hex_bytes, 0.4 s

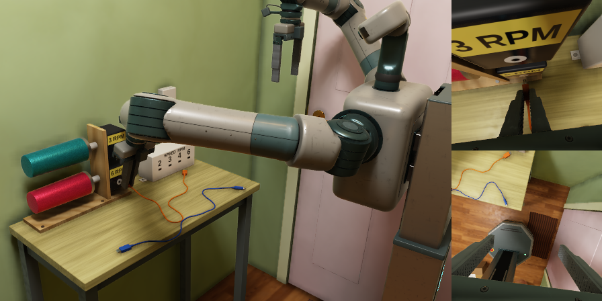R 210 310 1429, 0 100 0, 56 0 83, 128. L -293 644 1256, -24 95 20, 63 0 78, 12. Base. Camera 712, 1 38 92, 100 -4 0

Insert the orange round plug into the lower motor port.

80080080080080080000087480682980E80A805FFF800800800
